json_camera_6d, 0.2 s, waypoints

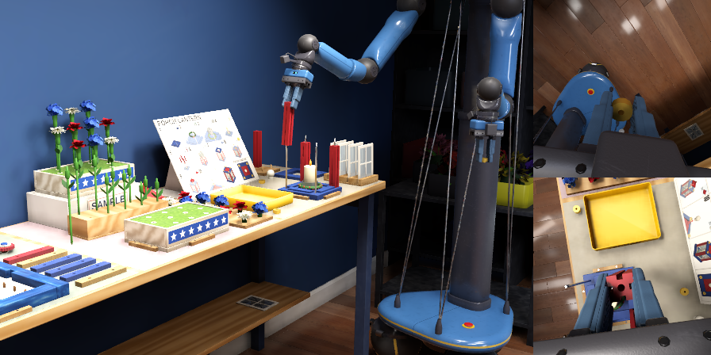R 80 -252 2493, -29 95 -14, -81 -16 57, 25. L 701 -62 2326, -3 99 15, -99 -2 -10, 24. Base. Camera 1425, 0 -98 -21
{"right": {"position": [0.080, -0.252, 2.493], "rotation": [-0.513, -0.280, -0.812, -0.807, -0.165, 0.567], "gripper": 0.025}, "left": {"position": [0.701, -0.062, 2.326], "rotation": [0.097, 0.156, -0.983, -0.995, -0.015, -0.100], "gripper": 0.024}, "base": [0.000, 0.000, 0.000]}

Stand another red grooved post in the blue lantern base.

{"right": {"position": [0.075, -0.232, 2.497], "rotation": [-0.532, -0.257, -0.807, -0.808, -0.130, 0.574], "gripper": 0.016}, "left": {"position": [0.701, -0.062, 2.326], "rotation": [0.097, 0.156, -0.983, -0.995, -0.016, -0.100], "gripper": 0.000}, "base": [0.000, 0.000, 0.000]}
